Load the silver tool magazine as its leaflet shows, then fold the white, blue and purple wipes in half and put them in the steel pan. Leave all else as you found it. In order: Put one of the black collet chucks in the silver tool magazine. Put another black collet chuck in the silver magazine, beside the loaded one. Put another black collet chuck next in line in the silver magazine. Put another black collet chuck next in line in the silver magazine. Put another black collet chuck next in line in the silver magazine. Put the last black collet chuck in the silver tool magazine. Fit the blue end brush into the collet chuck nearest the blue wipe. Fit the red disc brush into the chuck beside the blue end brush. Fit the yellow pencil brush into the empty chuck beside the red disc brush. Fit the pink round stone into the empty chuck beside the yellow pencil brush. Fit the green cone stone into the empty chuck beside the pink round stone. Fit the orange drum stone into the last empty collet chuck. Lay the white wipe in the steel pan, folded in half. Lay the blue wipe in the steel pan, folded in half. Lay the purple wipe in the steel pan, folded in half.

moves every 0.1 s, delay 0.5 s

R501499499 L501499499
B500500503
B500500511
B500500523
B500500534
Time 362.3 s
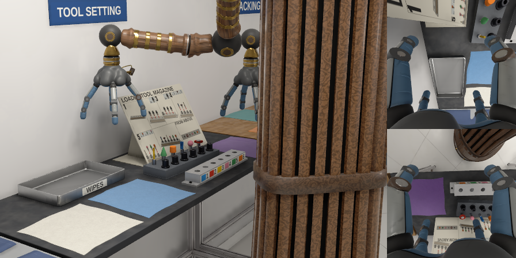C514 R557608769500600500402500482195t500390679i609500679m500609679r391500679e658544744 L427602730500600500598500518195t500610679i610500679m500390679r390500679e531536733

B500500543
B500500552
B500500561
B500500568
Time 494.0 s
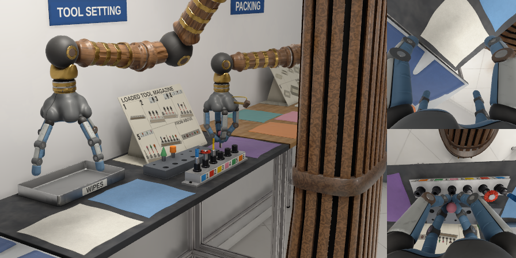C514 R527628742500600500402500482009t500486678i515500678m500515678r486500679e625543774 L418601590500600500555500584195t500610679i610500679m500390679r390500679e488536666

hold
R500501499
R499503498
R500504498
R501504499
R501504499
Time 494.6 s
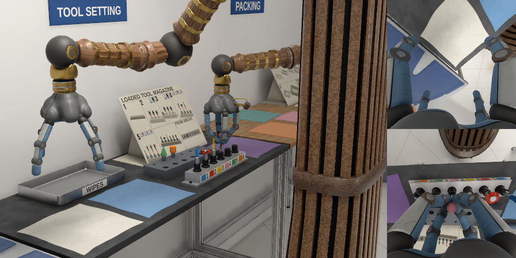C514 R527629742500600500402500482009t500486678i515500678m500515678r486500679e625543774 L418601590500600500555500584195t500610679i610500679m500390679r390500679e488536666

R501504499
R501504499
R500504499
R500504499
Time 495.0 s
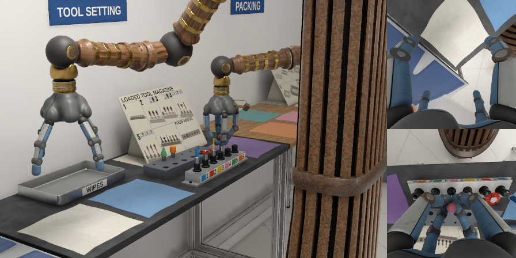C514 R527631741500600500402500482009t500486678i515500678m500515678r486500679e625544773 L418602590500600500555500584195t500610679i610500679m500390679r390500679e488536666

R501504500
R501504500
R501504499
R501504499
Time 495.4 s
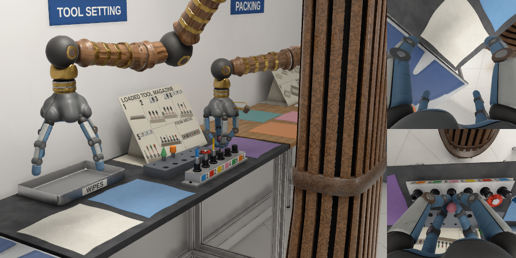C514 R527633741500600500402500482009t500486678i515500678m500515678r486500679e624544773 L418601590500600500555500584195t500610679i610500679m500390679r390500679e488536666

R501504499
R501504499
R501504499
hold
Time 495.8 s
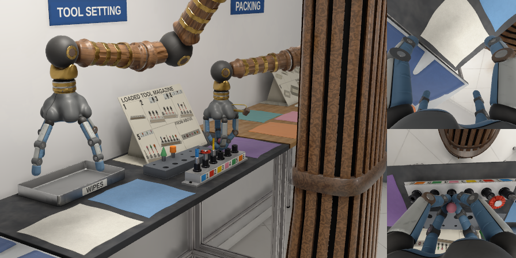C514 R527635741500600500402500482009t500486678i515500678m500515678r486500679e624544773 L418602590500600500555500584195t500610679i610500679m500390679r390500679e488536666

hold
R501499499
hold
hold
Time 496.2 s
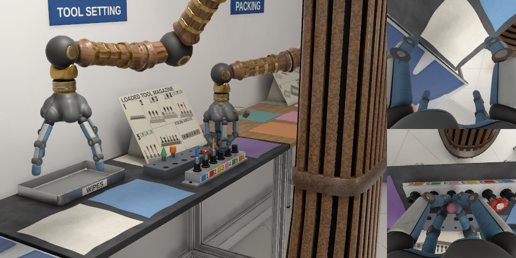C514 R527637741500600500402500482009t500486678i515500678m500515678r486500679e624545772 L418601590500600500555500584195t500610679i610500679m500390679r390500679e488536666

hold
R501500500t500512493i482500489m500483490r518499489
Rt500502499i497500499m500497499r503500499
Rt500499500i501500500m500501500r499500500
Rt500499500i501500500m500501500r499500500
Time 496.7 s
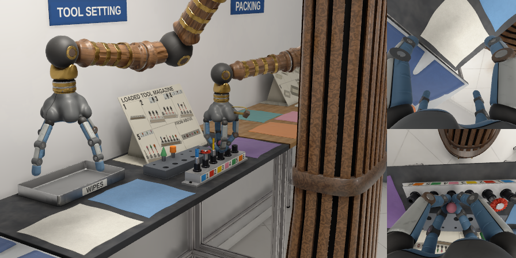C514 R527637741500600500402500482009t500486678i515500678m500515678r486500679e624545773 L418602590500600500555500584195t500610679i610500679m500390679r390500679e488536666

Rt500498499i502500499m500502499r498500499
Rt500498499i502500499m500502499r498500499
Rt500492500i508500500m500507500r491500500
Rt500490500i511500500m500511500r489500500
Rt500492501i509500501m500509501
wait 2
